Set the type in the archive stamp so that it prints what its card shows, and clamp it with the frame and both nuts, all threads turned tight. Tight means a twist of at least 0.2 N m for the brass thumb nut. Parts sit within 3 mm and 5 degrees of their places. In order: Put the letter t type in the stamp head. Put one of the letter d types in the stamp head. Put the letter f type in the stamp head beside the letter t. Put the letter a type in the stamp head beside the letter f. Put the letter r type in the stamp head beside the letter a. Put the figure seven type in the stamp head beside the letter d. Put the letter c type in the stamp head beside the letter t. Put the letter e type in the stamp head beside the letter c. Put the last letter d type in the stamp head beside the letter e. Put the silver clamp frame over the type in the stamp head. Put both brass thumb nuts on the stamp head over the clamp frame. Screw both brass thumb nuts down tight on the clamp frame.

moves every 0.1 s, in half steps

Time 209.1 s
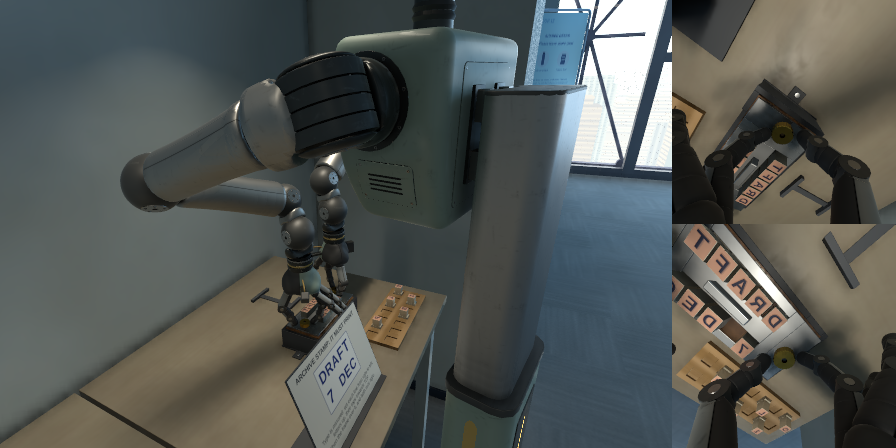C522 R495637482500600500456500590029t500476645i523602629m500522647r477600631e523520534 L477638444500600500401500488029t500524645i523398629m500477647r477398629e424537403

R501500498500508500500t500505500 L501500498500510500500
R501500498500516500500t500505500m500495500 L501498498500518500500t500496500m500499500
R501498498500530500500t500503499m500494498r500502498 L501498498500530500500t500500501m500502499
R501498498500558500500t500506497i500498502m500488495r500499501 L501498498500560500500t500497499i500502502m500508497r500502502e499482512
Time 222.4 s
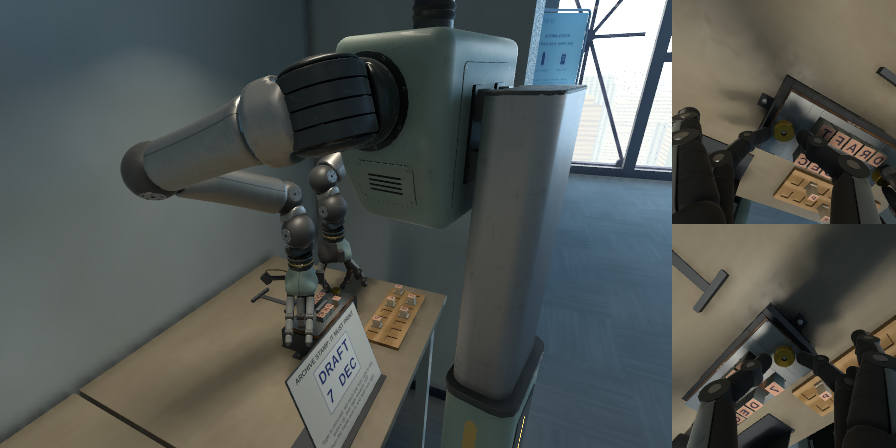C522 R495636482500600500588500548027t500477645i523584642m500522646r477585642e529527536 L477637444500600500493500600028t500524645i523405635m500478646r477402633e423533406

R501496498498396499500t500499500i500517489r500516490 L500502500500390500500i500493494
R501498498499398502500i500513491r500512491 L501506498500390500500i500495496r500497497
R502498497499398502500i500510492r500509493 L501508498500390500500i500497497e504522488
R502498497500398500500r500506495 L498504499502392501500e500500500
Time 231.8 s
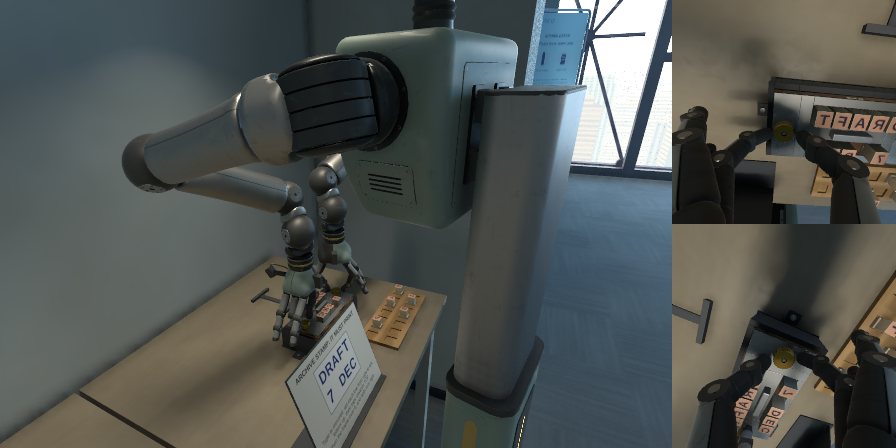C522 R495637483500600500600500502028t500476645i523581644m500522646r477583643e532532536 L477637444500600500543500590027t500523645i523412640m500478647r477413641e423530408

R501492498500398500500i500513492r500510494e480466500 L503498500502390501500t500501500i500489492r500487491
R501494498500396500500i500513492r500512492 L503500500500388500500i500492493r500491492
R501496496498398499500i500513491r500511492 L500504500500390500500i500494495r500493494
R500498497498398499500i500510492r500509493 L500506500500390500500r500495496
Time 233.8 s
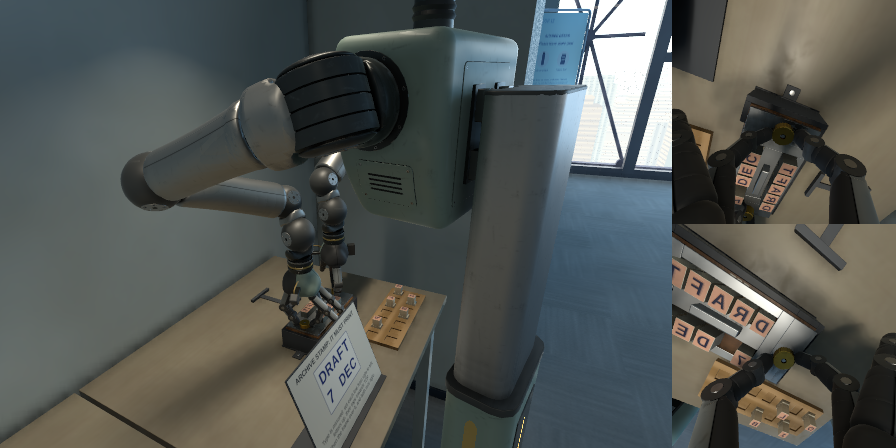C522 R495638482500600500490500599022t500479645i523602630m500519646r477602630e524521534 L477639444500600500403500524022t500520645i523398630m500481646r477399630e424537404

R501498498500598500500t500510496i500492506m500484494r500494505 L503498500500604500500t500491497i500507506m500517494r500506505
R500498500502600501500i500493506r500494505e514516505 L503498500500608500500t500491497i500506505r500506505
R500498500502600501500t500510497i500494505r500494505 L503498500500606500500t500491497i500506505r500506505
R500498500501602498500i500493505r500494505 L501498498500608500500i500506505r500507505
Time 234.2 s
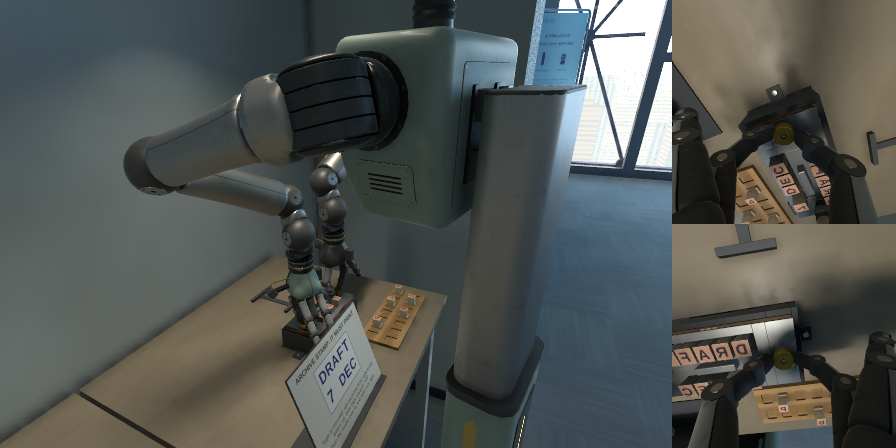C522 R495638482500600500560500580020t500480644i523594637m500518646r477595636e527526535 L477639444500600500449500586020t500520644i523406636m500482646r477406636e424531408

R500498500500600500500i500495504r500493505 L502498497500608500500i500506504r500507504e501470521
R500498500502600501500 L502498497500608500500r500507504
R502498501502600501500i500497502 L502498497500608500500i500504502r500507504
R503498500501602498500 L502498497500608500500i500505503r500507504
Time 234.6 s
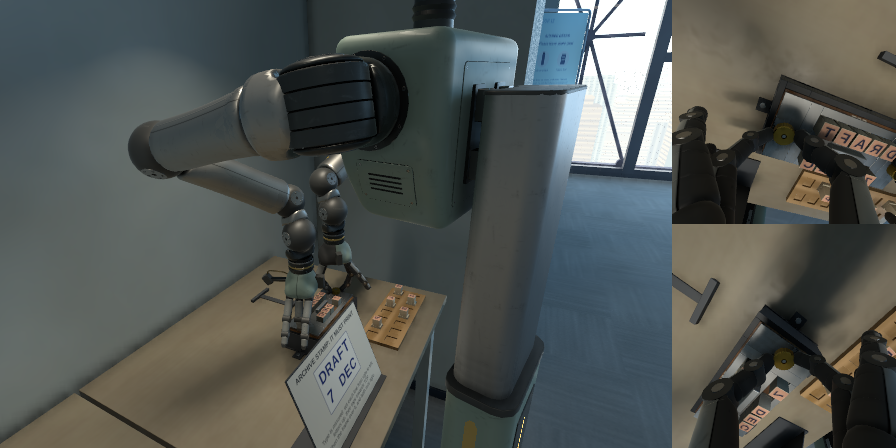C522 R495638483500600500598500518020t500480644i523589640m500518646r477589640e532531536 L478639444500600500527500596020t500520644i523412640m500482646r477415641e425525413

R503498500501600498500r500498501 L501498496500606500500i500506503r500507504e506470522
R503498500500600500500 L501498496500608500500e503486510
R503498500502600501500r500498501 L500498497500606500500i500504502m500514495r500504502
R501498498503600500500m500484494r500497502 L501498496500608500500t500490496i500504502e496504492
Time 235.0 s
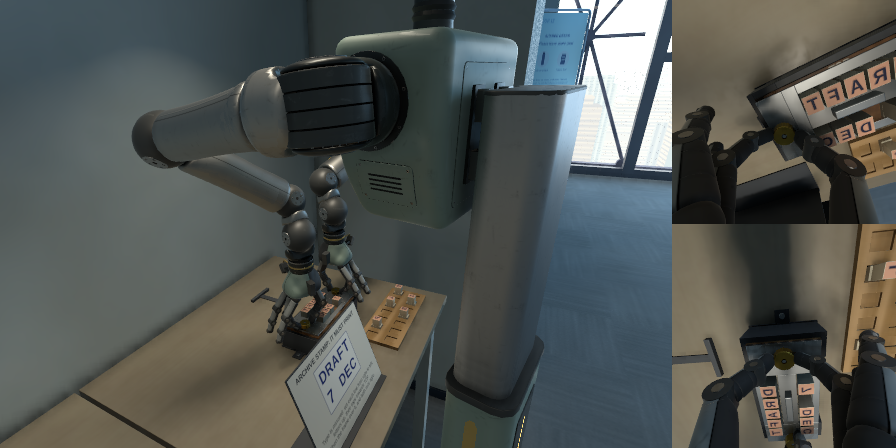C522 R496638483500600500584500445020t500480644i523588641m500518646r477587641e535536536 L477639444500600500588500547020t500520644i523418643m500482646r477421645e426521416

R503498500501600498500 L501498496500608500500
R503498500500592500500 L501498496500598500500
R503498500500560500500e504504501 L500498497500564500500i500503501r500501500
Rr500501499
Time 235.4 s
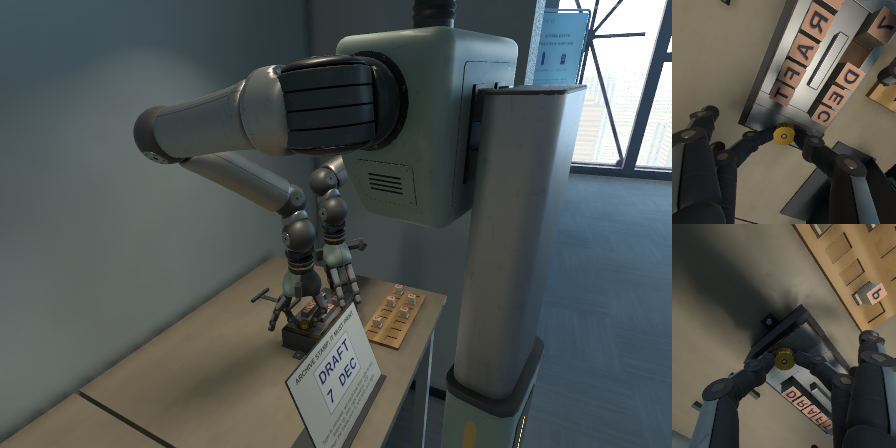C522 R496638483500600500544500410020t500481644i523588641m500518646r477584643e537539536 L477639444500600500600500491020t500520644i523422645m500482646r477422645e426520417

L501498496500504500500
Rr500500499
Rt500507498m500488496r500499501 L501498496500498500500t500492497m500511496
R503496500500494500500t500502499m500496499 L501496498500492500500t500497499m500504499
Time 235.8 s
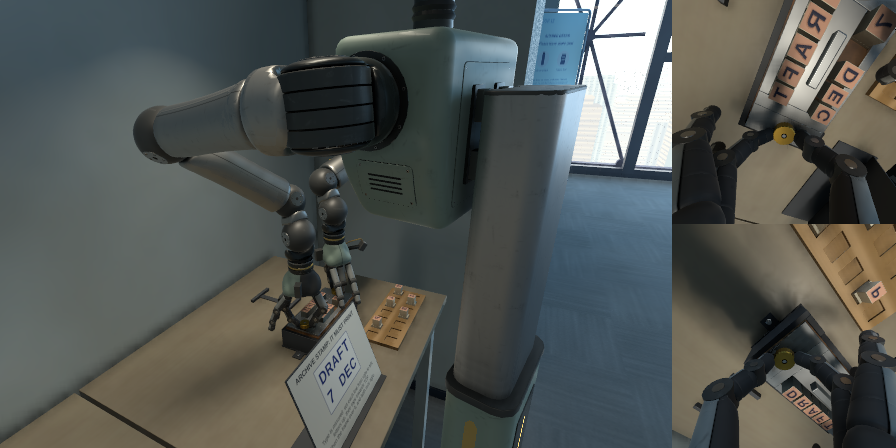C522 R496638483500600500544500410020t500481645i523588641m500519646r477585642e537539536 L477639444500600500600500492021t500520644i523423645m500482646r477423645e426520417

R503494500500480500500t500499500m500501500r500500501 L502492497500482500500t500501500m500499500
R501494498500442500500 L502490497500448500500
R500496497500406500500t500499500 L501490498500412500500t500501500
R500498497500390500500t500499500m500500499 L500492500500396500500t500501500m500500499
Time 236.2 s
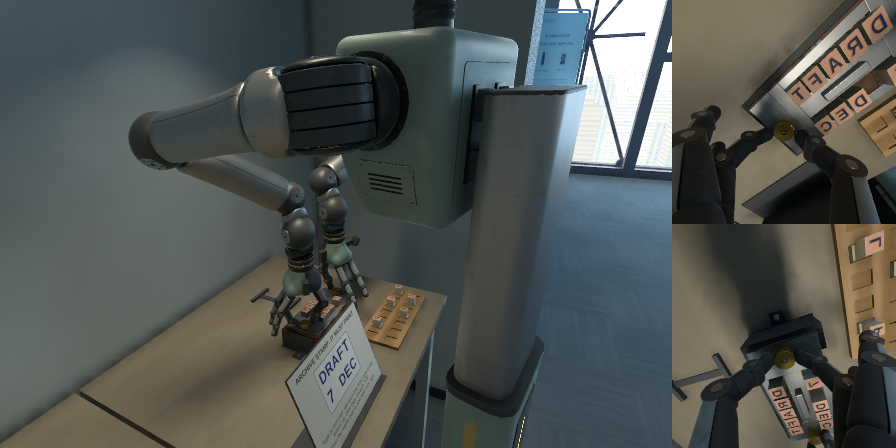C522 R496637483500600500575500434024t500479645i523588641m500521647r477584643e536537536 L478637444500600500596500528023t500521644i523423645m500480647r477422645e425522415

R500498497499386502500t500497500m500501500r500501499 L500496500500394500500t500502500m500499500
R500494497499388502500m500502500r500501499 L502500501502394501500i500493497m500497500r500493497
R501492498500386500500m500501500r500500499e478470499 L503500500500394500500t500502500i500484491r500484491
R500494497500386500500i500506496r500510494e477470497 L503498500500394500500i500484490r500484490
